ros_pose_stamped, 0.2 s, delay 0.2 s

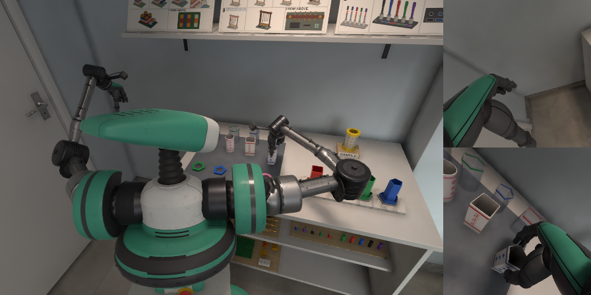R 547 -362 83, 0 0 -100, 98 -20 0, 51, tips 15 14 124, 23 81 126, 7 80 125, -10 40 66, -21 39 59. L 669 328 286, 0 0 -100, -100 0 0, 96, tips 15 12 123, 21 -106 124, 4 -106 125, -13 -107 122, -28 -104 102. Base. Camera -380 -150 784, 81 2 -59, -1 -100 -5
right_pose: {position: {x: 0.5470, y: -0.3624, z: 0.0828}, orientation: {x: -0.775, y: -0.632, z: -0.001, w: 0.000}}
right_gripper: {position: 0.0512}
right_thumb: {thumb_x: 0.0153, thumb_y: 0.0139, thumb_z: 0.1244}
right_index: {index_x: 0.0234, index_y: 0.0806, index_z: 0.1257}
right_middle: {middle_x: 0.0065, middle_y: 0.0797, middle_z: 0.1254}
right_ring: {ring_x: -0.0100, ring_y: 0.0403, ring_z: 0.0657}
right_little: {little_x: -0.0212, little_y: 0.0390, little_z: 0.0593}
left_pose: {position: {x: 0.6691, y: 0.3275, z: 0.2865}, orientation: {x: 0.706, y: -0.708, z: -0.001, w: 0.001}}
left_gripper: {position: 0.0960}
left_thumb: {thumb_x: 0.0151, thumb_y: 0.0120, thumb_z: 0.1231}
left_index: {index_x: 0.0211, index_y: -0.1057, index_z: 0.1242}
left_middle: {middle_x: 0.0040, middle_y: -0.1062, middle_z: 0.1253}
left_ring: {ring_x: -0.0125, ring_y: -0.1069, ring_z: 0.1216}
left_little: {little_x: -0.0281, little_y: -0.1044, little_z: 0.1022}
base: {forward: 0.0000, left: 0.0000, turn_left: 0.000}

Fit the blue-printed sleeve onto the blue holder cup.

right_pose: {position: {x: 0.5470, y: -0.3623, z: 0.0803}, orientation: {x: -0.775, y: -0.632, z: 0.000, w: 0.000}}
right_gripper: {position: 0.0431}
right_thumb: {thumb_x: 0.0153, thumb_y: 0.0190, thumb_z: 0.1244}
right_index: {index_x: 0.0234, index_y: 0.0756, index_z: 0.1257}
right_middle: {middle_x: 0.0066, middle_y: 0.0747, middle_z: 0.1254}
right_ring: {ring_x: -0.0100, ring_y: 0.0403, ring_z: 0.0659}
right_little: {little_x: -0.0210, little_y: 0.0390, little_z: 0.0593}
left_pose: {position: {x: 0.6690, y: 0.3276, z: 0.2865}, orientation: {x: 0.706, y: -0.708, z: -0.001, w: 0.001}}
